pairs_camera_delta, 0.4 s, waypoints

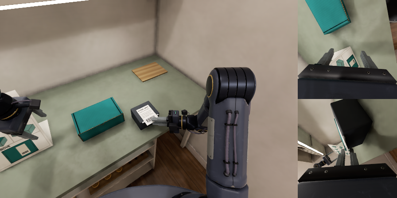R 30 112 678, -96 1 28, 16 84 51, 13. L -421 101 510, -1 53 85, 6 85 -52, 80. Base. Head -4 46. Camera 1505, 0 -69 -72

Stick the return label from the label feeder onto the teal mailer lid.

R: position x=+0 y=+0 z=+0 rotation rx=+0.0 ry=+0.1 rz=+0.0 grip=-13 | L: position x=+0 y=+0 z=+0
